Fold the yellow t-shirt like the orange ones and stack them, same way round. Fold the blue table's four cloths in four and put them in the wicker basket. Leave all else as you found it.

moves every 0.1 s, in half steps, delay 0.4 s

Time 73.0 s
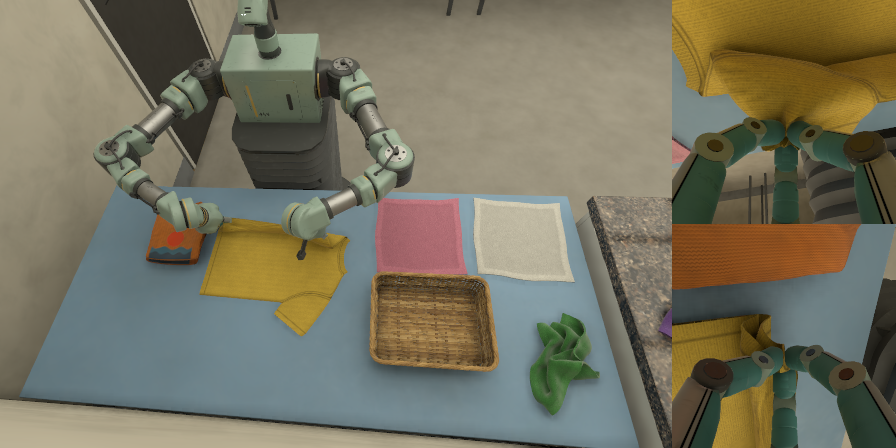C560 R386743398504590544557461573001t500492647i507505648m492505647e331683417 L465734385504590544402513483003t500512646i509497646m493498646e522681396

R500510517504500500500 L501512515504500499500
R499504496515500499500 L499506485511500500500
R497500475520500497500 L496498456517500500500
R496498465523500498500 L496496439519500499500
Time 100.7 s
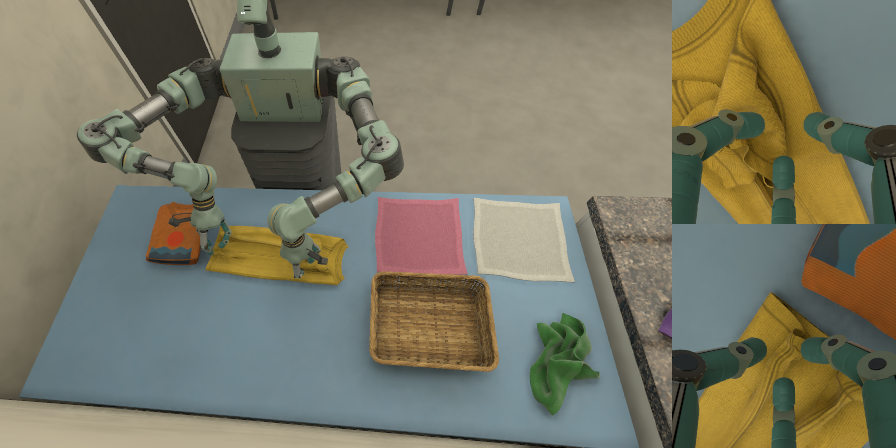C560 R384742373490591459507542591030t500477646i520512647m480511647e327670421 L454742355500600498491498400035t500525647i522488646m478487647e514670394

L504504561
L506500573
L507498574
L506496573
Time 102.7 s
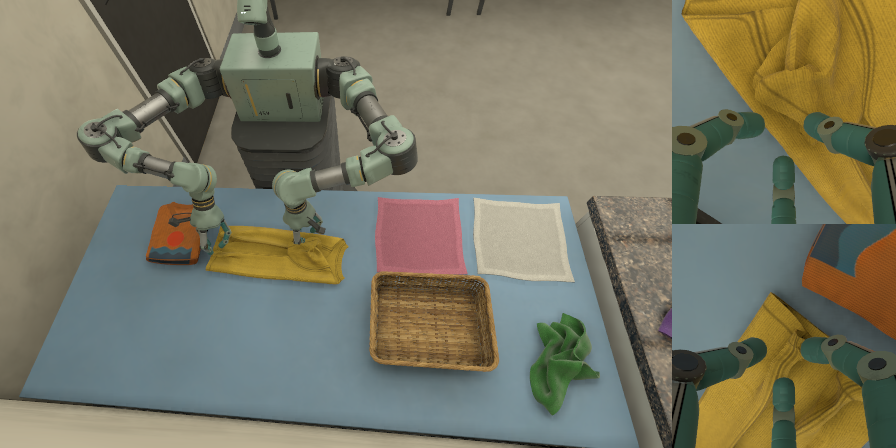C560 R384742373490591459507542591030t500477646i520512647m480511647e327670421 L456741382500600500475500403035t500525647i522488646m478487647e523669397

hold
R500496513504502499500t500498500i502501500m498501500 L485496493498504501500
R499494526507504497500 L468492484497508503500
R500492539511508496500 L449490472495514504500
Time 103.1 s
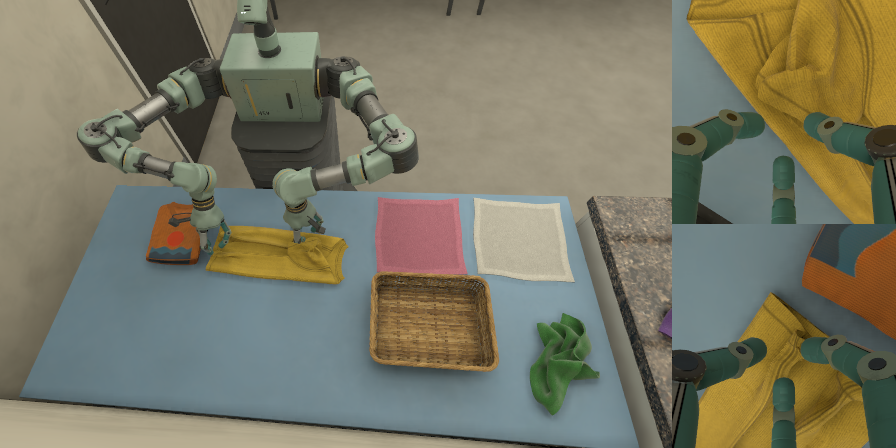C560 R384742373490591459507542591030t500477646i520512647m480511647e327670421 L456740382501600500474501404035t500525647i522488646m478487647e523668397

R499492548515510494500 L436490466493516505500
R498492552519512493500 L424490462493520505500
R500494556522512492500 L414492460491522505500
R499496554524514491500 L405492459491524505500
R498498552524516491500 L399494459489524506500
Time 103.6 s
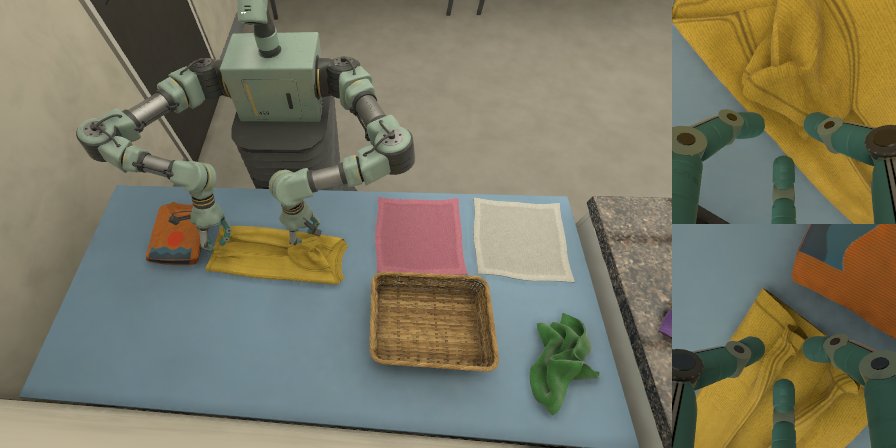C560 R384742376490592462509539592034t500475646i522512647m478512647e326670422 L452740380500600499470499404035t500525647i522488646m478487647e520668396

R499502549526516490500 L393494461489526506500
R499508548526516490500 L389496465490528508500
R499514543528516489500 L386500470490528508500
R499516537526516490500 L386504475490528508500
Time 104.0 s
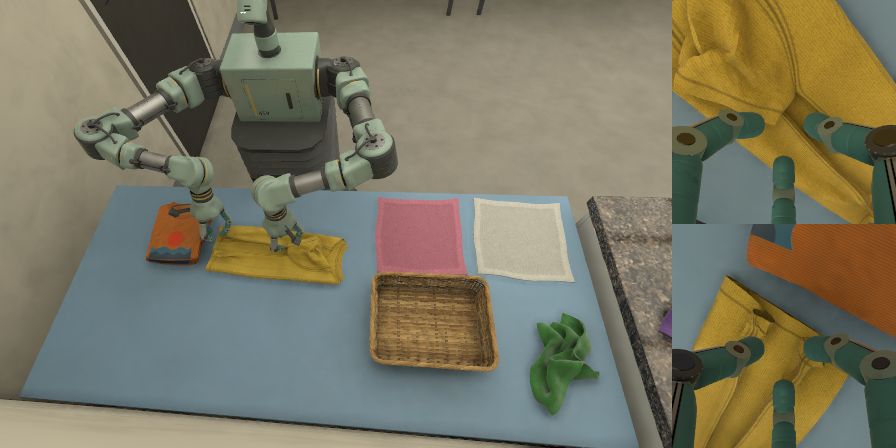C560 R384741385492596473517528594034t500475646i522513647m478512647e324670424 L439739373497600496460495409035t500525647i522488646m478487647e508668393

R499514526524516491500 L387508478488528507500
R500510517519512493500 L389512482488528507500
R501504508511508496500 L392516485489526506500
R501502504506504498500e505500496 L398518489490524508500
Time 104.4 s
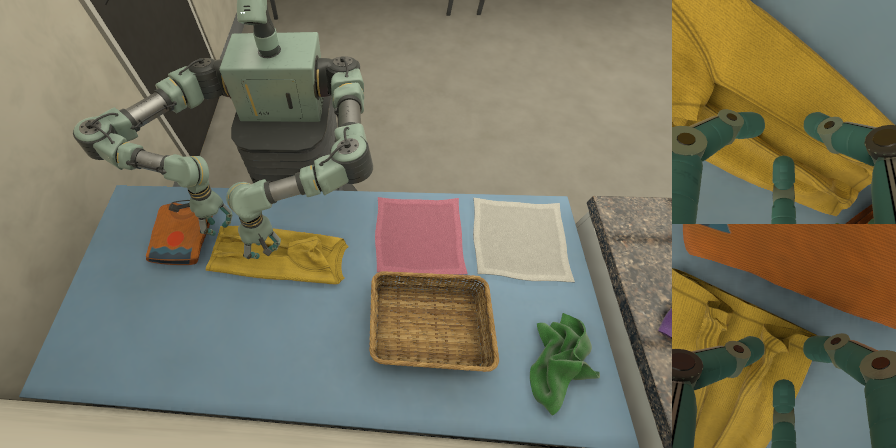C560 R384742391495599485525516595034t500475646i522513647m478512647e322672425 L424738367493599492449490415035t500525647i522488646m478487647e493669392

L405518493492522507500
L413518496492520507500
L425518500493518505500
L439514502493514505500
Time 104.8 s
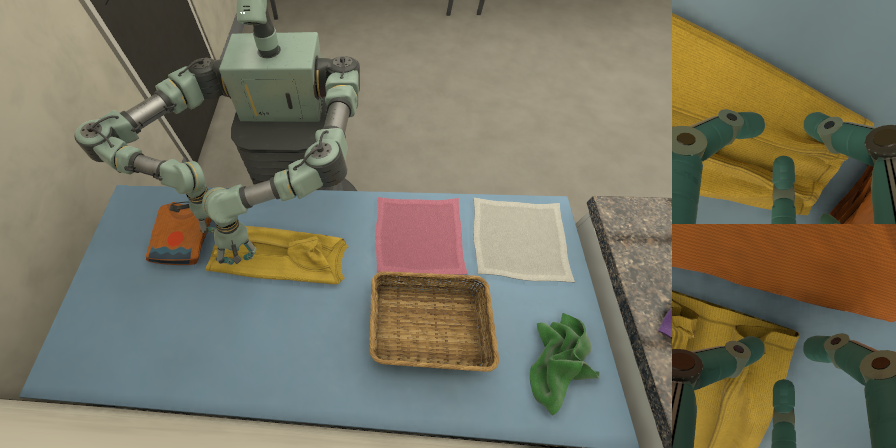C560 R383745396500600499534501594034t500475646i522513647m478512647e321675426 L403740363488598488435483426035t500525647i522488646m478487647e477672392

L460510502
hold
L496498501498502501500
hold
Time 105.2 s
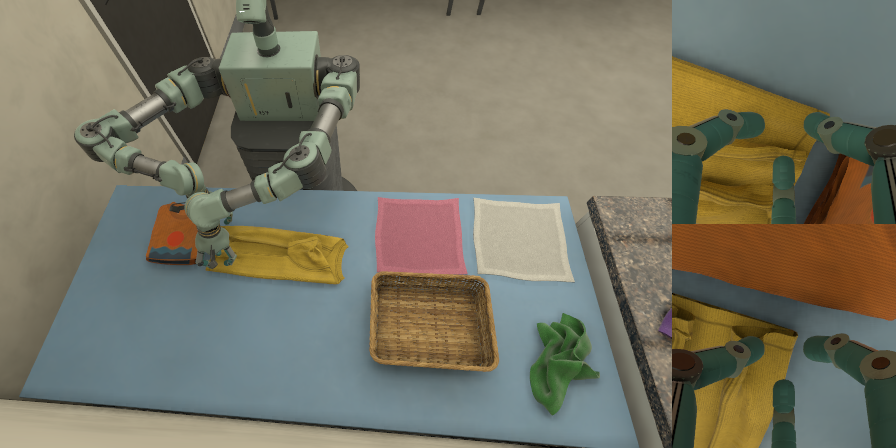C560 R383745396500600500534500594034t500475646i522513647m478512647e321674426 L388744362483597486428478435035t500525647i522488646m478487647e464676395

hold
hold
hold
R501504504 L501504502
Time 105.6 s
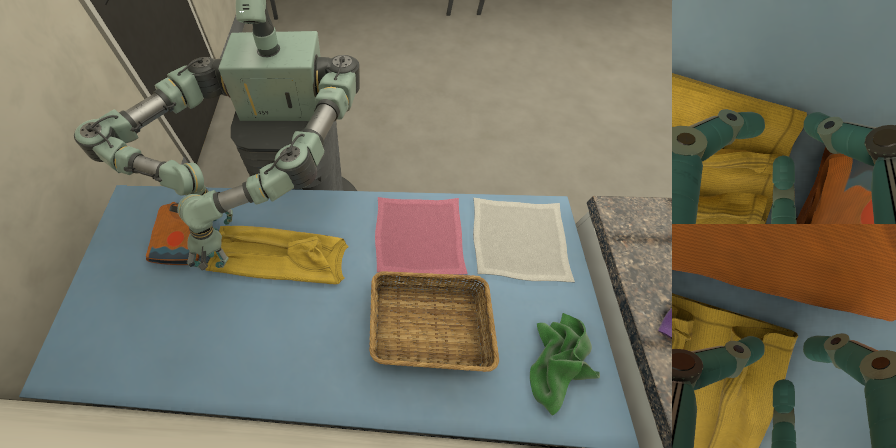C560 R383745396500600500534500594034t500475646i522513647m478512647e321674426 L383745362481597485426476438035t500525647i522488646m478487647e459678397

R503510503 L499510503
R504518505 L498518501
R506524504 L496522501
R504526505 L496524500
R506528504 L496524500
R503524503 L497520499
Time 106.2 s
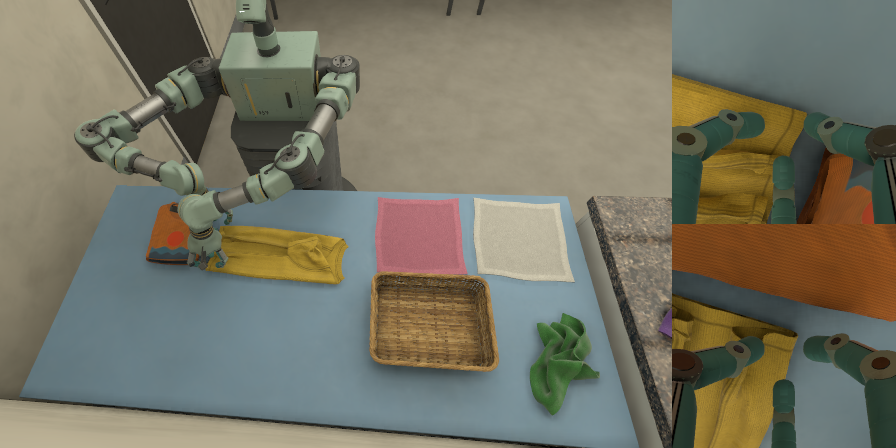C560 R383746396500600500535500594034t500475646i522513647m478512647e321675426 L383746362481597485425476438035t500525647i522488646m478487647e459678397

R503520503 L498518501
R503512503
L501504502
hold
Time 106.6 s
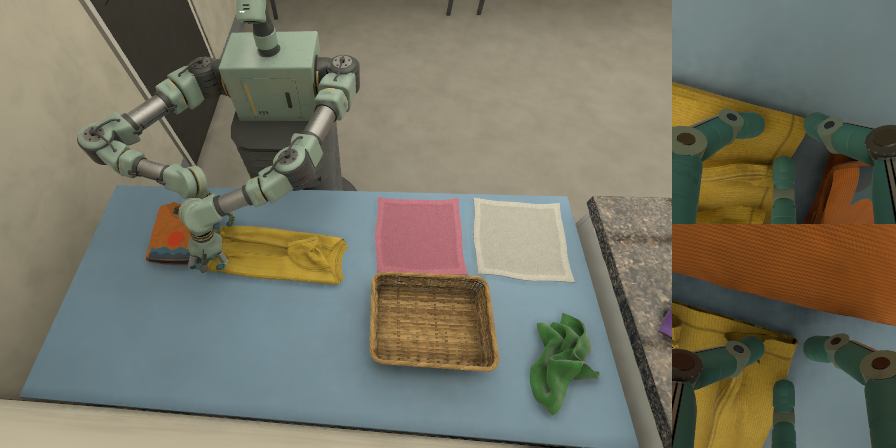C560 R384750396500600500534500594034t500475646i522513647m478512647e321677425 L382750362481597485425476438035t500525647i522488646m478487647e457681397

hold
hold
hold
hold
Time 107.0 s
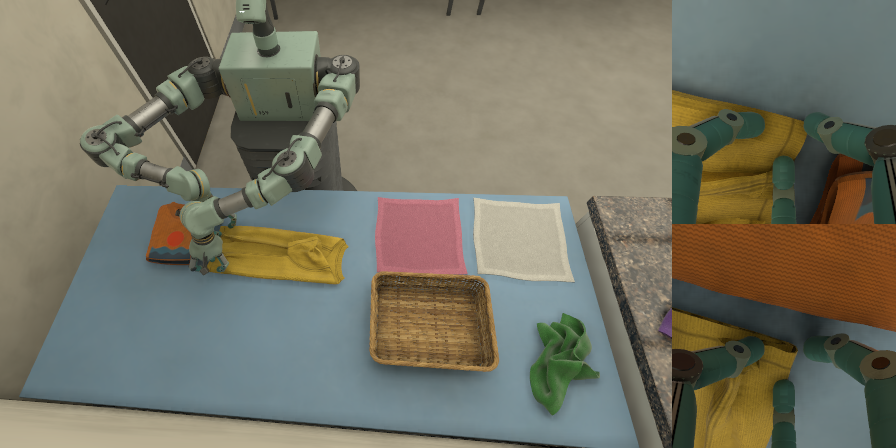C560 R384753397500600500535500594034t500475646i522513647m478512647e322679425 L381752361481597485425476438035t500525647i522488646m478487647e456683398

R503500501 L503502503
R503502501 L503504503
R501506502 L503506503
R501506502 L503506501m499500500
R501506502
hold
Lm499499501
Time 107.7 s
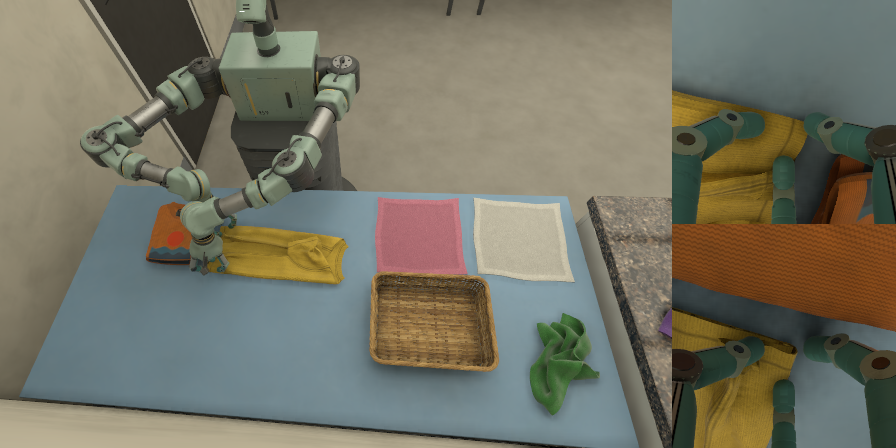C560 R384753397500600500534500594034t500475646i522513647m478512647e322680425 L381753361481597485425476438034t500525647i522488646m478487646e456683398

Rt500499501 Li501499501
Lm498498502
Rm499501500
hold
Rt500498501
hold
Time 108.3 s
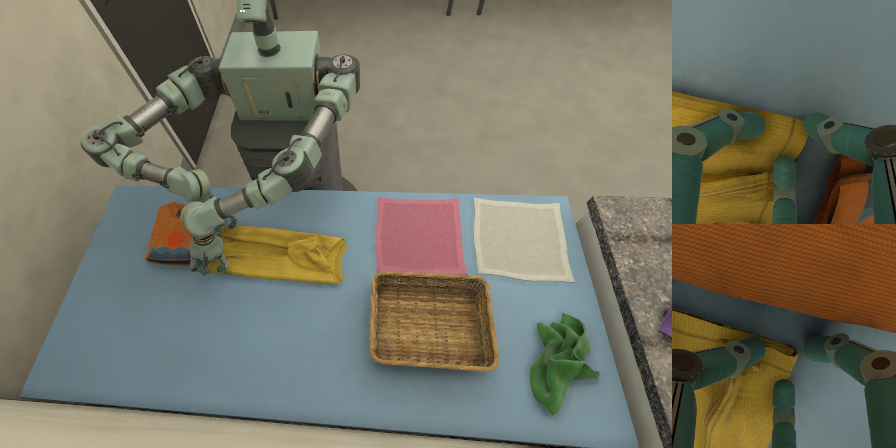C560 R384754396500600499534501594034t500475646i522513647m478513646e322680425 L381753361481597485425476438034t500525647i522488646m479488646e456684398

Rt500503501i496498500m502498501 Lt500496500i497501500m502500501
Rt500504501i495497500m503498501 Lt500495500i496502500m503501501
Rt500504500 Lt500495500i496502500m504501501
R501504504t500505500i495497500m505497500 Lt500495500i496502500m504501500
Rt500505500i495497500m505497500 Lt500495500i496502500m504501500
Rt500505500i495497500m505497500 Lt500495500i496502500m504502500
R502502506t500501500i495497500m505497500 L503504501t500495500i496502500
Rt500499500i495497500m505497500 Lt500495500i496502500m503501501
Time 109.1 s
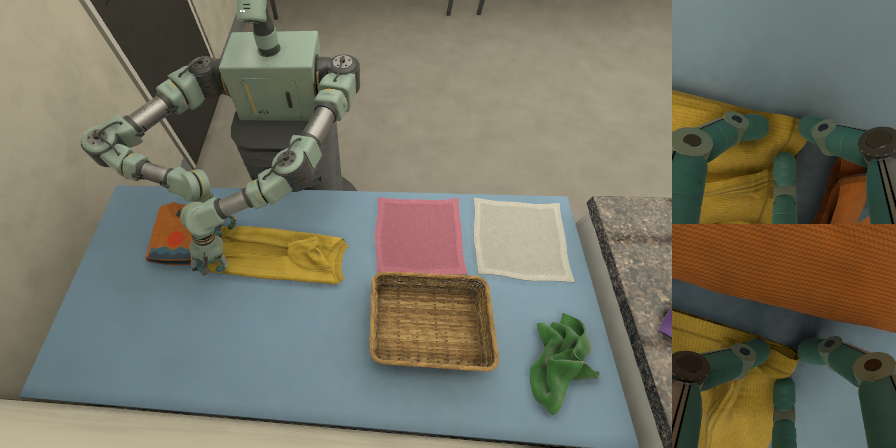C560 R384754396500600499534501594027t500479647i518510647m480512647e322680425 L381753361481597485425476438026t500521646i519489646m482490646e456684398

R502504506i495497500m505497500 Lt500495500i496502500m504501501
Ri494497500m505497500 Lt500495500i496502500m504501501
Ri494497499m505497500 Lt500495500i496502500m504502500
Ri493496499m505497500 Lt500495500i495502500m505502500
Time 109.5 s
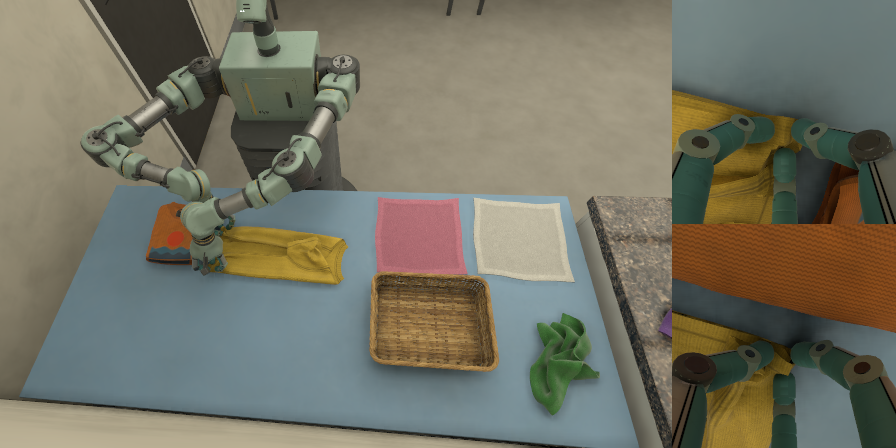C560 R384754396500600499534501594016t500482647i512507647m486508647e322680425 L381753361481597485425476438016t500514647i514492646m485492646e456684398

Ri493496499m506497499 Lt500495500i495503500m505502500
Ri492496498m502500499 Lt500494500i495503500m505502500
R499504503t500507497i488495493m511495494 L503506501t500493499i494504499m501499500
Rt500520490i474487479m525487481 L503506501t500490495i489507494m510505495
